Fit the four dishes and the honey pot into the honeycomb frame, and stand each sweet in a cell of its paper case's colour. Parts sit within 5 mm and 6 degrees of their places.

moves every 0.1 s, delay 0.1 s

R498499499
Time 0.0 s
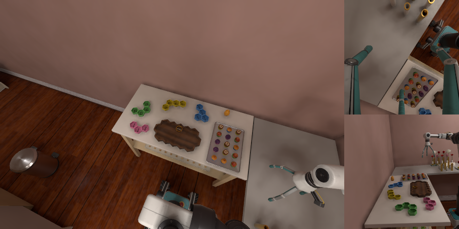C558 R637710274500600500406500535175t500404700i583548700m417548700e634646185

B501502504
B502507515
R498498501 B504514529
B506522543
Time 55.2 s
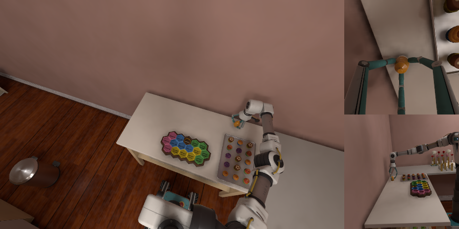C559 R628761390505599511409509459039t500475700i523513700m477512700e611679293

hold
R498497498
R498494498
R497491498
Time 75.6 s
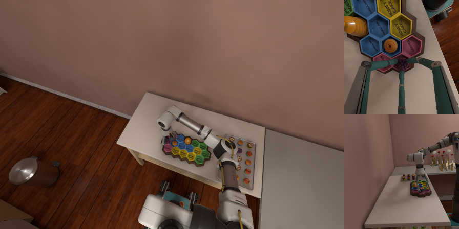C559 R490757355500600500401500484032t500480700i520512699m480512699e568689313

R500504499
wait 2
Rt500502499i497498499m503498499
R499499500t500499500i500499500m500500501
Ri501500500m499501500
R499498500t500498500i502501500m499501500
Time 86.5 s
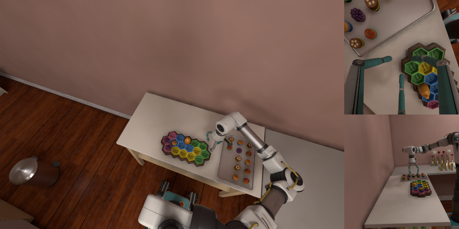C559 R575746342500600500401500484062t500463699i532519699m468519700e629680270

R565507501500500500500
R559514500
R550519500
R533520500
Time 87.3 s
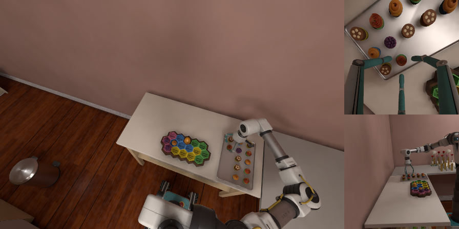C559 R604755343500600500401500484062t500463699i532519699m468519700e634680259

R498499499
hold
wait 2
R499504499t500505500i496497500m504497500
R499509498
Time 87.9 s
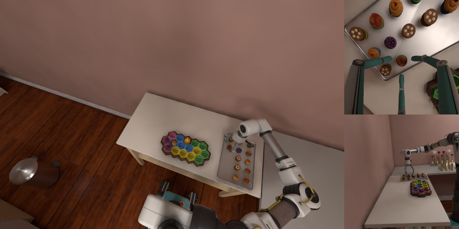C559 R604756343500600500401500484062t500463699i532519699m468519700e634680259

R499513498t500505500m504497500
R499513499t500505500i496498500m505498500
R498511500t500505500i496498500m505498500
R498509500t500505500i496498500m505498500
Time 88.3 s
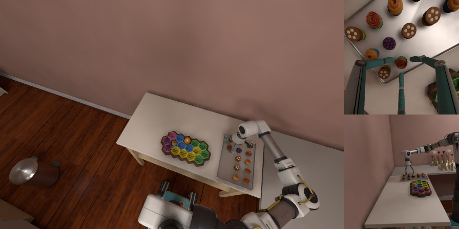C559 R604760343500600500401500484051t500469699i528516699m472516700e634682259

R499505499t500505500i496498500m505497500
Rt500505500i496498500m504497500
Rt500505500i496498500m504497500
Rt500505500i496498500m505497500
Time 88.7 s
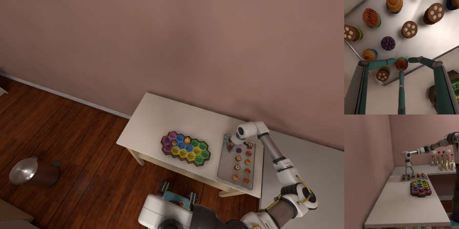C559 R604762343500600500401500484037t500476699i522513699m479512700e633683259

Rt500500499i500499500m501500500
Rt500504499i495497499m506497498
Rm506496498
Ri494497498m505496498
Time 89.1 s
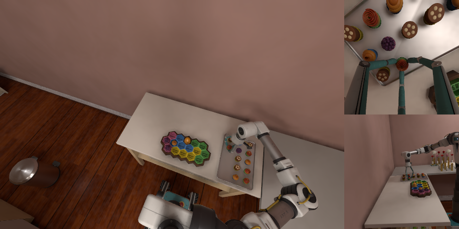C559 R604762343500600500401500484034t500477699i522512700m481512700e633683259

hold
hold
R499495500t500504499
R497490500
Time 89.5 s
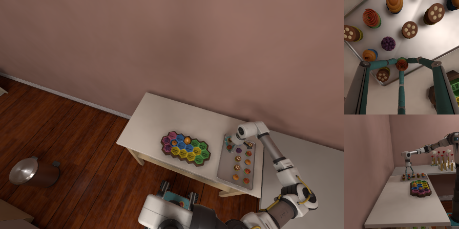C559 R604762343500600500401500484033t500478699i521512699m481511699e633683259

R488484501
R475481501
R458480503
R445482505
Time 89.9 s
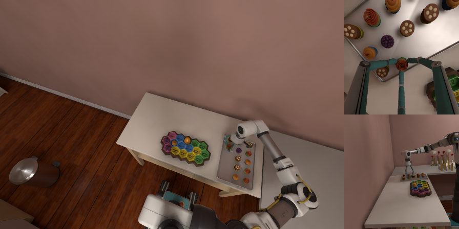C559 R601758343500600500401500484033t500478699i521512699m481511699e633682260

R436485506e484501531
R433488506
R432489506
R431490506
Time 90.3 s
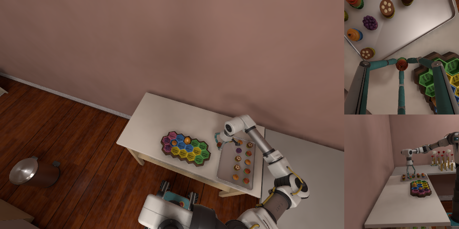C559 R581753345500600500401500484033t500478699i521512699m481511699e628682270

R431492506
R432494506
R437497505
R445500504
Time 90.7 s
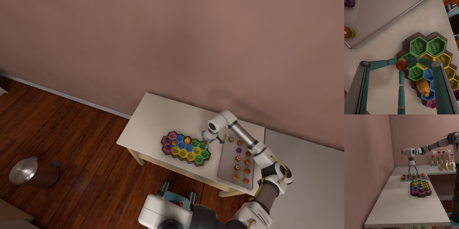C559 R554751348500600500401500484033t500478699i521512699m481511699e615685287

R461508503
R476515501
R489518500
R496517499
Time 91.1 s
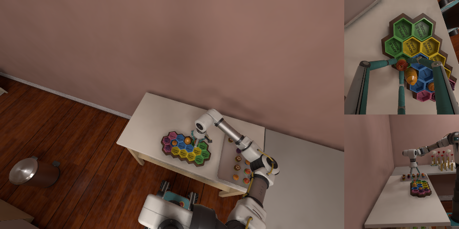C559 R542754349500600500401500484033t500478699i521512699m481511699e609688291

R498512500
R499507500
R499503500
hold
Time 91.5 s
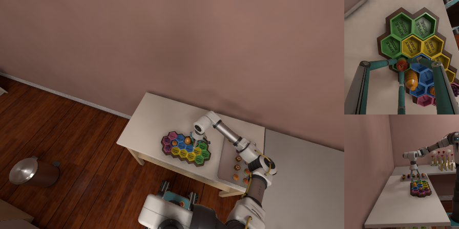C559 R542758349500600500401500484032t500478699i521512699m481511699e609690291

Ri496498499m505499499
R499499499
hold
hold
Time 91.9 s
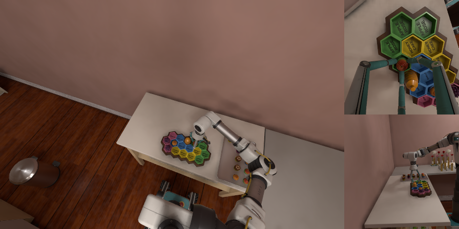C559 R542759349500600500401500484033t500478699i521512699m481512699e609690291

Rm504496499
Rt500502499i498499499m502498499
Rt500501500i500499500m501500500
R499498500t500499500i501500500m499501500
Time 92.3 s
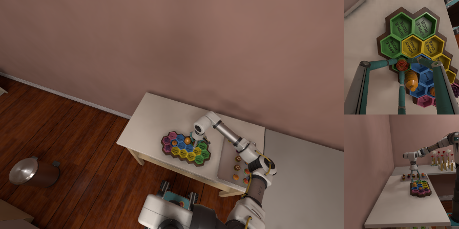C559 R542759349500600500401500484033t500478699i521512699m481512700e609690291

Rt500498500i501501500
R498496499t500497500i502501500m498501500
R498492499t500497500i502502500m497501500
R499485499t500491500i507504500m492504500
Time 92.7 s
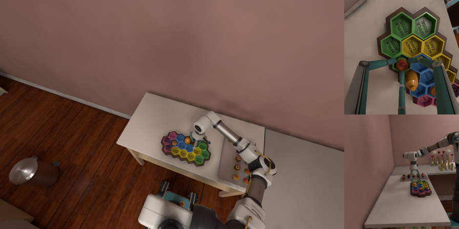C559 R542758349500600500401500484037t500476699i523513699m480513700e609690291

R500477500t500488500i510506500m489506500
R508475501t500490500i508505500
R522481503i504502500
R539490504t500498500
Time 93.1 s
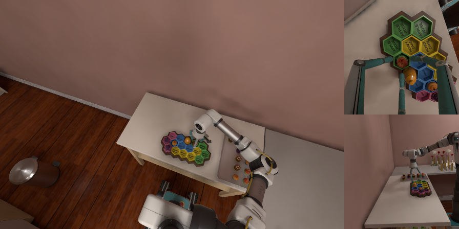C559 R542752349500600500401500484060t500464699i532518699m469518700e610687292

R554496506m499500500
R562499508
R566501508
R567503508
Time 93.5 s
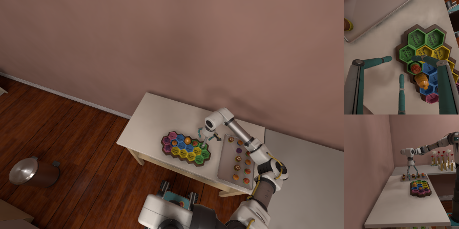C559 R559750351500600500401500484063t500462699i533519699m468519700e618684285

R567504508
R567505508
R567505508
R564506508
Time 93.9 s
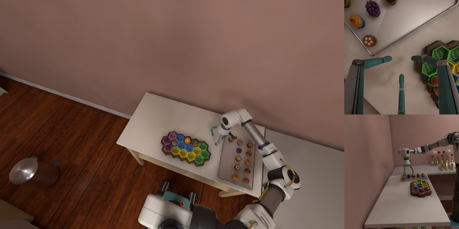C559 R583751354499600500401499484063t500462699i533519699m468519700e625682276

R560506507
R550507506
R535506504
R520505502
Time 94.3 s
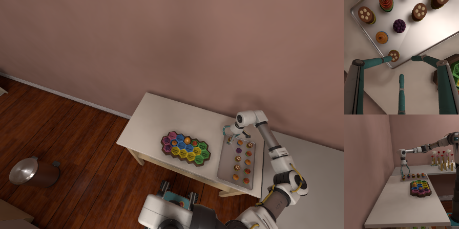C559 R604754357499600500401499484063t500462699i533519699m468519700e628680271

R508502501
hold
hold
hold
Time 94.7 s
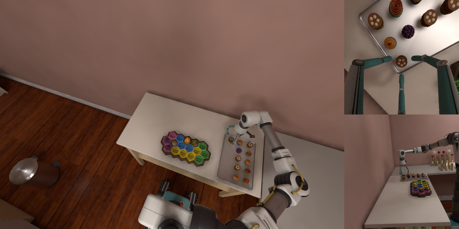C559 R610756358500600500401500484063t500462699i533519699m468519700e629680271

R499504499t500505500i496498500m504497500
R499509499
R499514498i496498500m504497500
R499514499t500505500i496498500m505497500
R499512499i496498500m505497500
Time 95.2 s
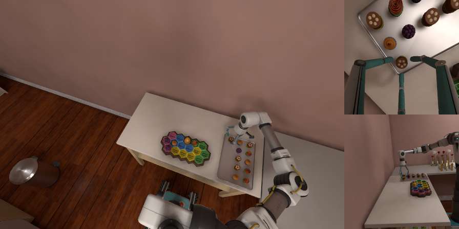C559 R610758358500600500401500484054t500467699i529517699m471516700e628681271

R499508499t500505500i496498500m505497500
R499504499t500505500i496498500m505497500
Ri496498500m505498500
Rt500504500i496498500m505498500
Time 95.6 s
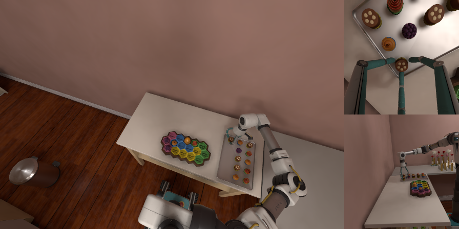C559 R610762358500600500401500484042t500473699i525514699m477513700e628683270

Rt500504500i496498500m505497500
Rt500505500i496498500m505497500
Rt500502499i497498499m504497498
Rt500503499i495497499m506497498
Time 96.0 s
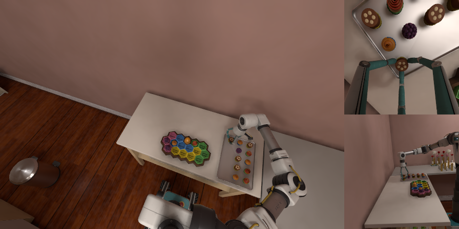C559 R610762358500600500401500484034t500477700i522513700m481511700e628683270

Ri495497498
Rm505498498
hold
R498495500
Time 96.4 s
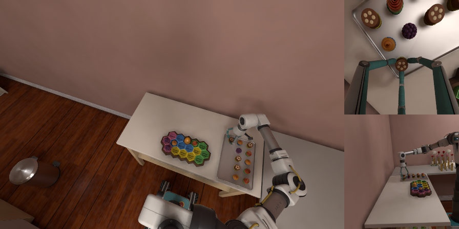C559 R610762358500600500401500484034t500476699i521512699m482511699e628683270

R498490499
R494479499
R488470497
R472464494
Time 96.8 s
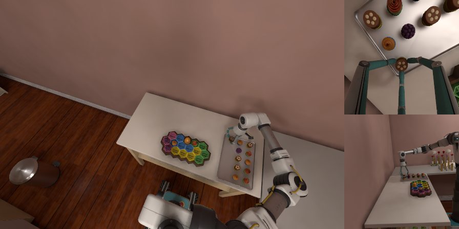C559 R609758357500600500401500484033t500477699i521512699m482511699e628682270

R456466491
R443473488
R436481487
R434489485e491501515
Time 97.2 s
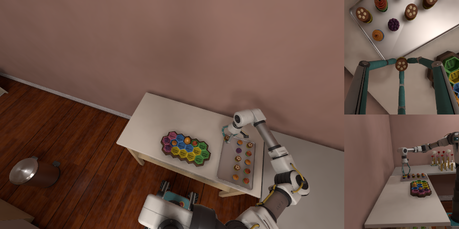C559 R594748355500600501401500484033t500477699i521512699m482511699e628679272

R433494485t500503499m504497499
R433497485
R432498486
R432499486
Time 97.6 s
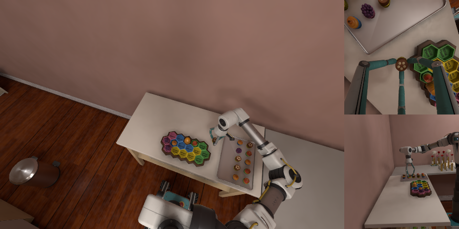C559 R568746349500600500401500484033t500477699i521512699m482511699e623680280

R432500485
R433500485
R433500485
R433500486
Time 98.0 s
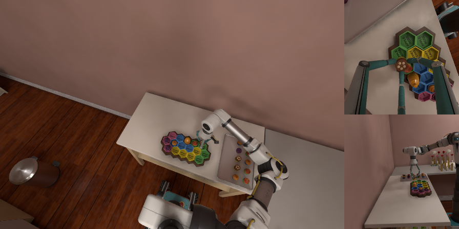C559 R545746344500600500401500484033t500477699i521512699m482511699e613684289

R432501485
R432502486
R433503486
R437506486
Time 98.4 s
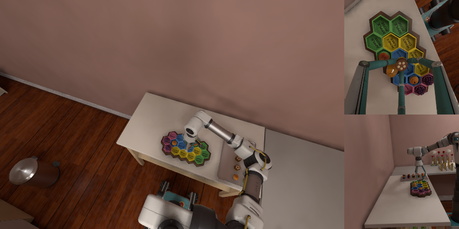C559 R524747340500600500401500484033t500477699i521512699m482510699e603687297

R444510487
R460517491
R476522494
R490523497
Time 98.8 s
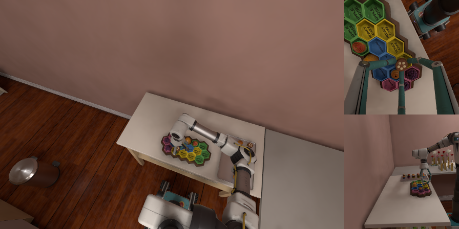C559 R508751336500600500401500484032t500477699i521512699m482510699e590691304

R496519498
R499513499
R499508500
hold
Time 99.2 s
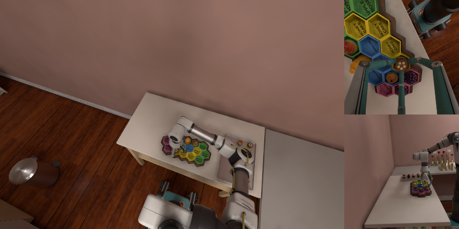C559 R506758336500600500401500484032t500477699i521512699m482510699e588695303

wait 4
R499500499
hold
hold
R499499499t500501500i499499500m502499500
Rt500499500i501500500m501500500
Rm499500500
R499498499t500498500i502501500m499501500
R499495499t500497500i503501500m498501500
